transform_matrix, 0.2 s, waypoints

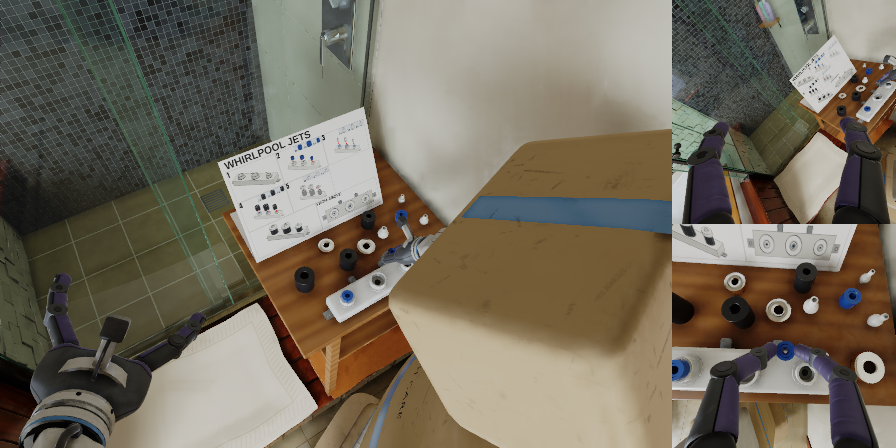R 288 -384 98, 50 -22 -84, -40 -92 0, 17, tips 0 -16 146, 0 18 146. L 404 138 583, 58 -65 -49, -81 -41 -42, 126, tips 0 75 146, 0 -74 147. Base. Camera 114 178 1036, 30 -48 -82, -82 -57 3
right matrix: 0.766 -0.401 0.502 0.288 -0.337 -0.916 -0.218 -0.384 0.547 -0.003 -0.837 0.098; gripper: 0.017; thumb: 0.000 -0.016 0.146; index: 0.000 0.018 0.146
left matrix: -0.073 -0.808 0.584 0.404 -0.639 -0.413 -0.650 0.138 0.766 -0.420 -0.486 0.583; gripper: 0.126; thumb: 0.000 0.075 0.146; index: 0.000 -0.074 0.147
base: 0.000 0.000 0.000

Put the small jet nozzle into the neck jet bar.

right matrix: 0.738 -0.472 0.483 0.254 -0.396 -0.882 -0.257 -0.399 0.547 -0.002 -0.837 0.095; gripper: 0.003; thumb: 0.000 -0.006 0.142; index: 0.000 0.004 0.140
left matrix: -0.073 -0.808 0.585 0.404 -0.639 -0.412 -0.649 0.138 0.766 -0.421 -0.486 0.583
